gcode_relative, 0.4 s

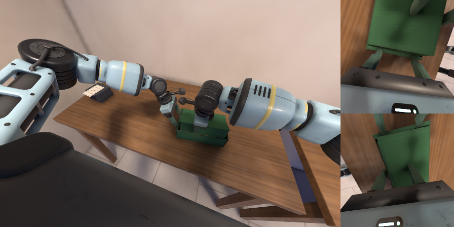R 517 19 119, 22 5 -97, 97 11 23, 57. L 547 123 86, 6 -46 -88, -99 -13 0, 80. Base. Head 20 48. Camera 171 27 543, 63 23 -74, 34 -94 0

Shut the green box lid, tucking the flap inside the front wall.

T1 G91 G1 X-11.4 Y-1.1 Z-15.6 A-1.0 B4.5 C0.1 S55.8
T2 G91 G1 X0.0 Y0.0 Z0.0 A0.0 B0.0 C0.0 S80.3
